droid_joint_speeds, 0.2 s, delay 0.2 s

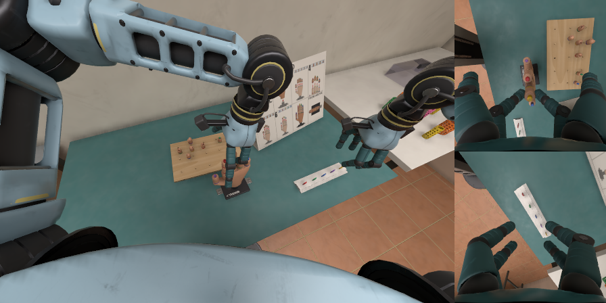R joints 116 79 -107 122 -82 94 -135, 390 -318 201, 0 0 -100, 100 -4 0, 45, tips 19 -31 131, 19 31 131, -19 31 131, -19 -31 131. L joints 121 14 -102 108 -58 92 106, 331 28 238, -8 24 -97, 95 32 0, 112, tips 19 84 122, 19 -84 122, -19 -15 131, -19 14 131. Torso joints 659. Base. Camera 123 6 567, 55 6 -83, 10 -99 0

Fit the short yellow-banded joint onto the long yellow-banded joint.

[0.00, -0.01, 0.00, -0.01, 0.00, 0.00, 0.00, 0.59, 0.000, 0.000, 0.000, 0.000, 0.000, 0.000, 0.000, 0.000, 0.000, 0.000, 0.000, 0.000, -0.04, 0.00, -0.05, 0.03, -0.05, -0.05, 0.01, 0.00, 0.000, 0.000, 0.000, 0.000, 0.000, 0.000, 0.000, 0.000, 0.000, 0.000, 0.000, 0.000, 0.000, 0.000, 0.000, 0.00]
